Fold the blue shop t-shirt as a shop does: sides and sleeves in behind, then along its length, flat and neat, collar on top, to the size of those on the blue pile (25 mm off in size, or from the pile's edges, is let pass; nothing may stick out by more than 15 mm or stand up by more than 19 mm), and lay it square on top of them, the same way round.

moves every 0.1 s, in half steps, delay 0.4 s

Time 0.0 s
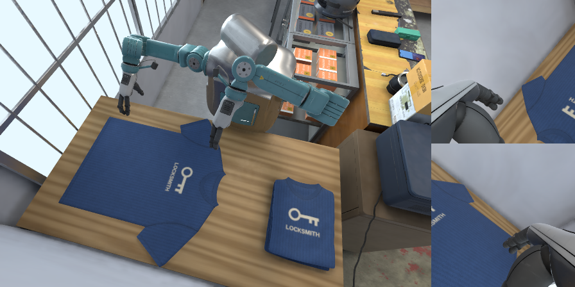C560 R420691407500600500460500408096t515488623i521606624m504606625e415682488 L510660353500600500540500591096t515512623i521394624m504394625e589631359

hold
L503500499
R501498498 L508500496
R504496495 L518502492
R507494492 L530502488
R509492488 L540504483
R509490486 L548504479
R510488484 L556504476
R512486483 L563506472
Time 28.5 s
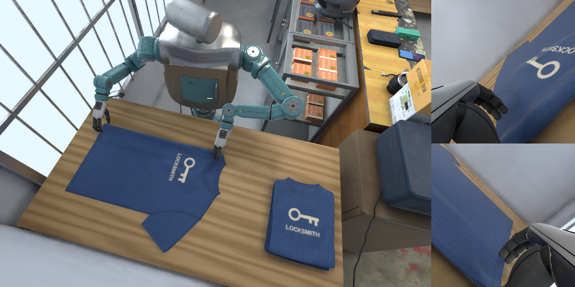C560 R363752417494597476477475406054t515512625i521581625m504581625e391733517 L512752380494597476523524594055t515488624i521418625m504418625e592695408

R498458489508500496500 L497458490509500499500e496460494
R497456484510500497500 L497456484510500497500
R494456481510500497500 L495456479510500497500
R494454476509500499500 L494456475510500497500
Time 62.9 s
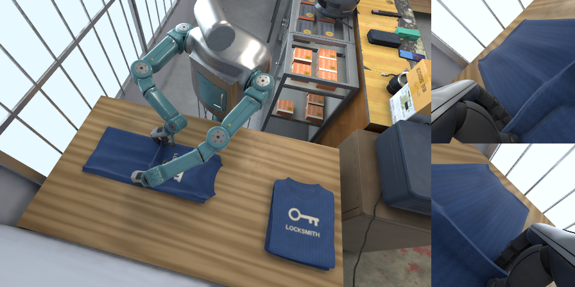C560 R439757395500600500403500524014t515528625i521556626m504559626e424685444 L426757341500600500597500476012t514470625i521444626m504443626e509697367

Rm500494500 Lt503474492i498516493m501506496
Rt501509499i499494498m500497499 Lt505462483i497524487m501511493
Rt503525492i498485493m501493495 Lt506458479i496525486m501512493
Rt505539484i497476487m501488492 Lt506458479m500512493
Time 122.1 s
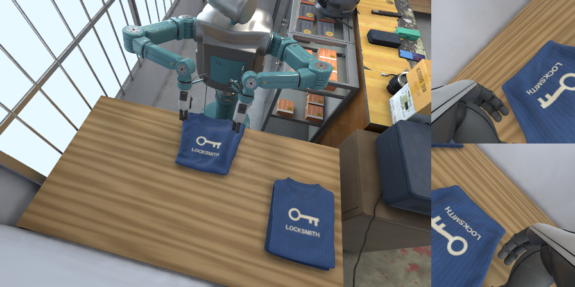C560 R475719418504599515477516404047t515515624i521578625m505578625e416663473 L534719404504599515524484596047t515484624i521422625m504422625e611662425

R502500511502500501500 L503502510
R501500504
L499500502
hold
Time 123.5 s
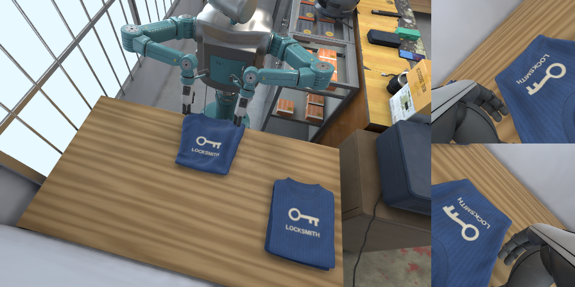C560 R477723428504599515477516404047t515515624i521578625m505578625e414665476 L536723414504599515524485596047t515484624i521422625m504422625e613663426

R501554509491500501500 L499554508490500503500
R502554507491500501500 L500554506490500503500
R500554506490500503500 L500554506491500501500e490530492
R501550504493500502500 L502550505493500502500
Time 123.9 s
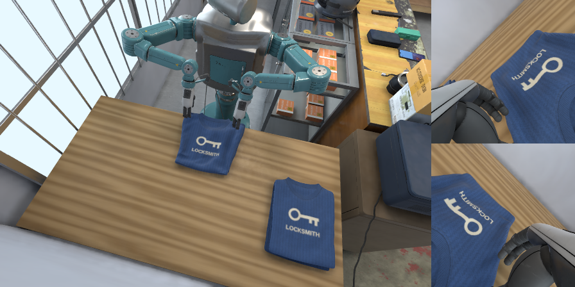C560 R476733430502600509476510403047t515515624i521578625m505578625e413669475 L536733416503600510524490597047t515484624i521422625m504422625e612668424

R501546503496500501500e507526494 L501546503495500502500
R499542502497500501500e507522494 L502542501497500501500
R500536500497500501500e504520495 L500536500
R500526500 L500526500
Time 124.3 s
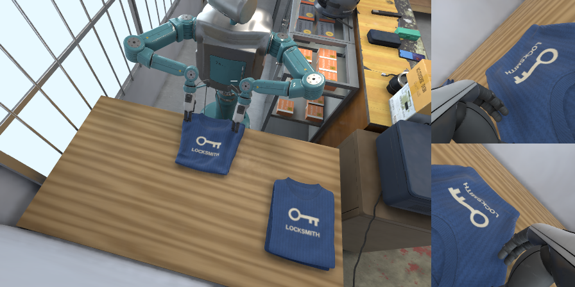C560 R477745432501600503476503403047t515515624i521578625m505578625e413678474 L536745417501600503524497597047t515484624i521422625m504422625e610676423

R500516500 L500516500
Rm499500500
hold
hold
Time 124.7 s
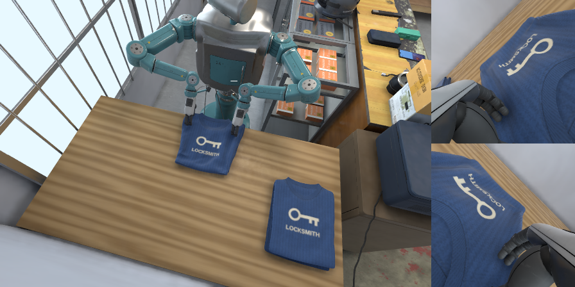C560 R477754432500600500476500403047t515515624i521578625m505578625e415683472 L536754418500600500524500597047t515484624i521422625m504422625e609682422

Rt500501500
Ri500500501m500501501 Lm501500500
hold
hold
Ri501500500
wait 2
L500504500
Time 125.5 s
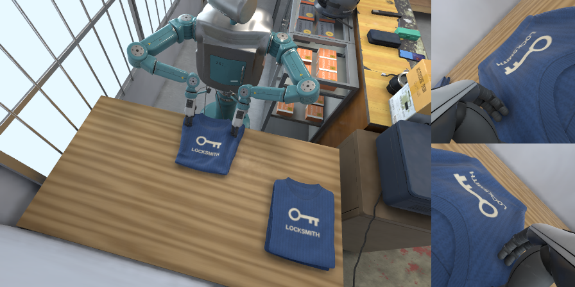C560 R477756432500600499476499403047t515516624i521578626m504578625e415684472 L536756417500600500524500597047t515484624i521422625m505422625e608683422

hold
Lt500500501m499500501
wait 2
Lt500499500
Rt500503500i500497499m500498500 Lt500496500i500503500m500503500
Rt500505500i500494500m500495500 L500502500t500494499i500505500m500506500
R500502500 Lt500494500
Rt500505500i500495500m500495500 L501502503t500495500i500505500m500506500
R499502502t500504500i500494500m500495500 L501502503t500495500i500505500m500506500
Rt500504500i500494500m500495500 Lt500494500i500505500m500506500
Rt500504500i500494500m500495500 Lt500494500i500505500m500506500
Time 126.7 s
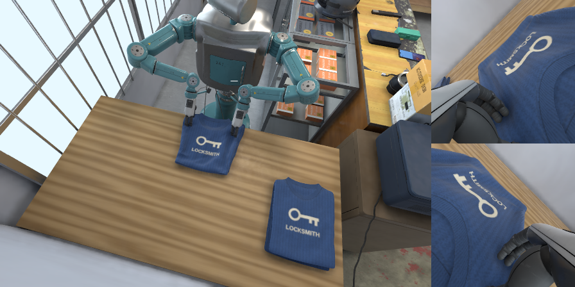C560 R477756432500600499476499403043t515518624i521575625m504576625e415684472 L536756417500600500524500597042t515482625i521424625m504425626e608683422

Rt500505500i500493500m500495500 Lt500494500i500505500m500506500
Rt500505500i500493500m500495500 Lt500494500i500506500m500506500
Rt500505500i500493500m500495500 Lt500494499i500506499m500507499
Rt500506500i500492499m500495500 Lt500493499i500506499m500507499
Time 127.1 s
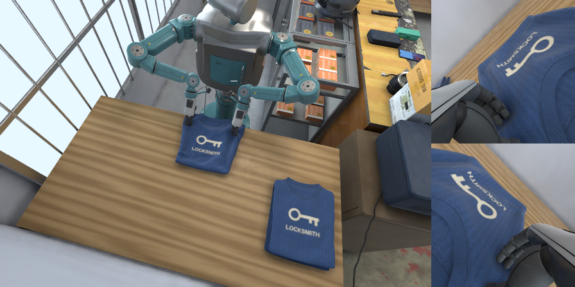C560 R477756432500600499476499403033t515522625i521569626m504570625e415684472 L536756417500600500524500597030t515476625i521429625m504431626e608683422

Rt500506500i500492499m500495500 Lt500493499i500506500m500507499
Rt500506499i500492499m500495500 Lm500506499
Rt500507500i500493500m500495500 Lt500495500i500505500m500506500
Ri500493499m500494499 Lt500499499i500507499m501501499
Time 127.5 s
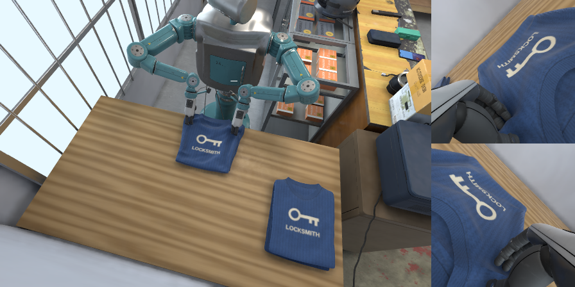C560 R477756432500600499476499403023t515527625i521563626m504565625e415684472 L536755417500600500524500597019t515470625i521435626m504437626e608683422

Rt500506500i500492499m500494500 Li500507499
Rt500508499i500492498m500495500 Lt500498499i500507499
Rt500509499m500495500 Li500507500
Rt500504499i499496499m500494500 Lt501491498i500506498m500503499
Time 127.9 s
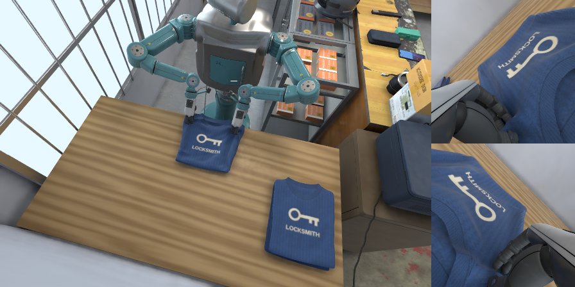C560 R477756432500600499476499403012t515532625i521556626m504561626e415684472 L536755417500600500524500597012t515467625i521439626m503442626e608683422

Ri499498499m500493499 Lt502475492i499516493m500508497
Rt500513497i499493498m500496498 Lt504463482i498524486m500513494
Rt502528490i498484493m501493495 Lt504463480i497525486m500513493
Rt505541480i497476487m501489492 Lt504464481m501512494
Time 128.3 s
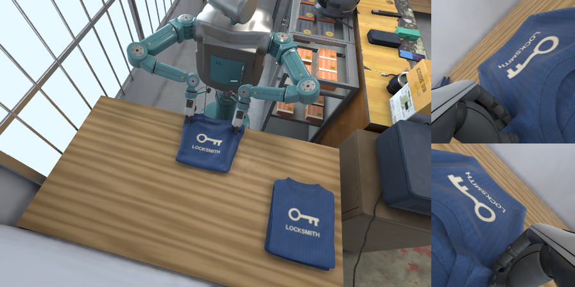C560 R477755432500600499476499403004t515535626i522551626m504556626e415684472 L536755417500600500524500597012t515469625i521443627m504441625e608683422

Rt506544476i496472484m501487492
Lm501513495
Li497526486m500513494
Lt504464481
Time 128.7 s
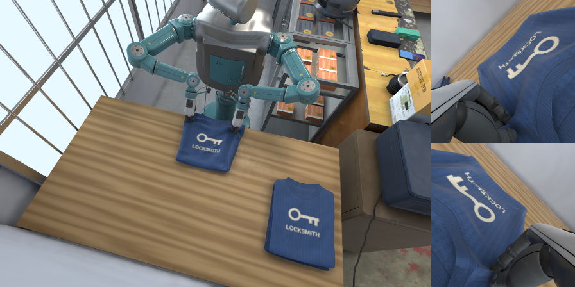C560 R477755432500600499476499403001t515536626i521550626m504553626e415684472 L536756418500600500524500597003t516463623i521445625m504444624e608683422

Li497527486m500513493
hold
hold
Lt505463480
